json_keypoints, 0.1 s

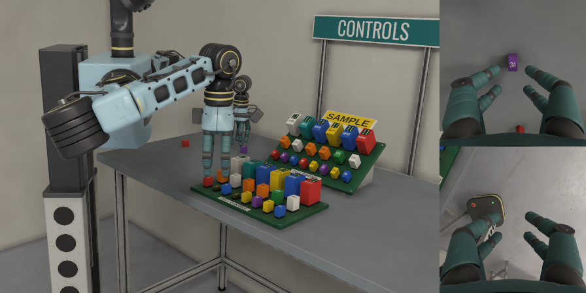R 297 -384 223, 0 0 -100, -10 -99 0, 36, tips 18 -26 131, 19 26 131, -19 26 131, -19 -26 131. L 430 436 49, -1 0 -100, -44 -90 1, 36, tips 18 26 131, 19 -26 131, -19 -26 131, -19 26 131. Base. Camera 243 -1307 541, 6 96 -28, 100 -6 2
{"right": {"points": [297.4, -383.4, 342.8, 300.2, -355.8, 222.8, 294.3, -411.6, 222.9], "thumb": [18.1, -26.1, 130.6], "index": [18.6, 26.2, 131.0], "middle": [-18.6, 26.1, 130.8], "ring": [-18.6, -25.8, 131.0]}, "left": {"points": [431.8, 435.7, 169.4, 417.9, 410.5, 49.6, 442.4, 460.9, 49.2], "thumb": [18.4, 25.9, 131.1], "index": [18.6, -26.3, 131.3], "middle": [-18.6, -26.0, 131.2], "ring": [-18.6, 26.0, 131.1]}, "base": [0.0, 0.0, 0.000]}

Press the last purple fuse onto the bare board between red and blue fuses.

{"right": {"points": [297.2, -383.6, 342.8, 299.8, -356.1, 222.8, 294.0, -411.5, 222.9], "middle": [-18.6, 26.2, 130.8], "ring": [-18.6, -26.1, 131.1]}, "left": {"points": [430.9, 436.1, 168.0, 417.5, 411.6, 48.1, 441.6, 461.5, 48.0], "thumb": [18.4, 25.9, 131.5], "index": [18.6, -26.2, 131.3], "middle": [-18.6, -26.0, 131.3], "ring": [-18.6, 26.1, 131.1]}, "base": [0.1, 0.2, 0.000]}
